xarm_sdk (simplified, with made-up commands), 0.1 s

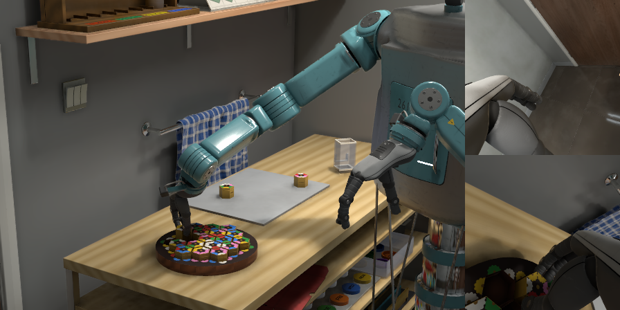R 532 -343 51, -7 -2 -100, -10 -99 2, 32, tips 15 22 125, 21 69 125, 4 70 124. L 412 216 259, 0 0 -100, -100 0 0, 96, tips 15 12 123, 21 -106 124, 4 -106 125. Base. Camera 1229 1255 767, -44 -85 -29, -89 46 0
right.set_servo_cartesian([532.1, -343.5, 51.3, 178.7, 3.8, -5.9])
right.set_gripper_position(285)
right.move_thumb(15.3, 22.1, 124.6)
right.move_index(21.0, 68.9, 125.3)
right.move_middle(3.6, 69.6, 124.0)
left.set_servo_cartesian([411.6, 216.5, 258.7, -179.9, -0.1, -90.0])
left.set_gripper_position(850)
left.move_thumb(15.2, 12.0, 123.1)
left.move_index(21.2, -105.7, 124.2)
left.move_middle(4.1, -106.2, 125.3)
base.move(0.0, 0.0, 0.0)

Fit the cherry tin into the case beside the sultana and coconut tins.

right.set_servo_cartesian([531.2, -343.5, 41.5, 179.1, 3.8, -5.8])
right.set_gripper_position(288)
right.move_thumb(15.3, 21.6, 124.1)
right.move_index(21.1, 70.5, 125.3)
right.move_middle(3.6, 71.1, 125.1)
left.set_servo_cartesian([412.6, 215.8, 258.2, -180.0, 0.0, -90.0])
base.move(0.1, -0.1, 0.0)
